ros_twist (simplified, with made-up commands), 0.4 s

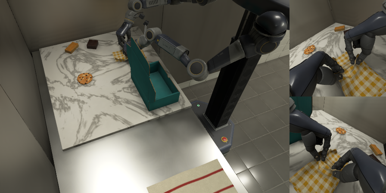R 500 -338 45, -3 32 -95, 98 20 4, 0, tips 14 38 125, 25 50 126, 7 52 126, -10 43 56, -22 42 51. L 506 -269 44, -8 -30 -95, -94 35 -3, 0, tips 14 -39 125, 26 -50 126, 6 -54 126, -10 -43 56, -22 -42 51. Base. Camera 914 749 986, -29 -57 -77, -90 43 2

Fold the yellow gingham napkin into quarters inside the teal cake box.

right_twist: {linear: {x: -0.047, y: 0.002, z: 0.162}, angular: {x: -0.07, y: -0.16, z: 0.10}}
right_gripper: {position: 0.000}
right_thumb: {thumb_x: 0.000, thumb_y: 0.000, thumb_z: 0.000}
right_index: {index_x: 0.000, index_y: 0.000, index_z: 0.000}
right_middle: {middle_x: 0.000, middle_y: 0.000, middle_z: 0.000}
right_ring: {ring_x: 0.000, ring_y: 0.000, ring_z: 0.000}
right_little: {little_x: 0.000, little_y: 0.000, little_z: 0.000}
left_twist: {linear: {x: -0.044, y: 0.001, z: 0.163}, angular: {x: 0.07, y: -0.17, z: -0.11}}
left_gripper: {position: 0.000}
left_thumb: {thumb_x: 0.000, thumb_y: 0.000, thumb_z: 0.000}
left_index: {index_x: 0.000, index_y: 0.000, index_z: 0.000}
left_middle: {middle_x: 0.000, middle_y: 0.000, middle_z: 0.000}
left_ring: {ring_x: 0.000, ring_y: 0.000, ring_z: 0.000}
left_little: {little_x: 0.000, little_y: 0.000, little_z: 0.000}
cmd_vel: {linear: {x: 0.000, y: 0.000}, angular: {z: 0.000}}
